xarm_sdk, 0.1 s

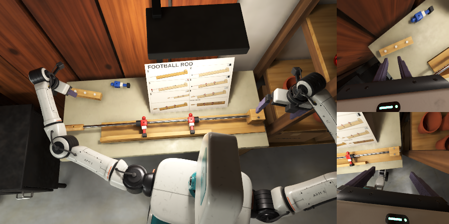R 414 -259 303, 0 0 -100, 0 -100 0, 128. L 408 689 115, 18 -5 -98, -24 -97 1, 34. Base. Camera 9 108 1216, 33 6 -94, 19 -98 0
right.set_servo_cartesian([413.7, -258.5, 303.1, -179.9, -0.1, 0.0])
right.set_gripper_position(850)
left.set_servo_cartesian([408.1, 689.3, 115.0, 179.4, -10.6, -13.8])
left.set_gripper_position(229)
base.move(0.0, 0.0, 0.0)

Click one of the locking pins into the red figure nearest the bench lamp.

right.set_servo_cartesian([413.8, -258.6, 303.0, -179.9, -0.1, 0.0])
left.set_servo_cartesian([445.7, 704.8, 105.8, 180.2, -12.9, 0.0])
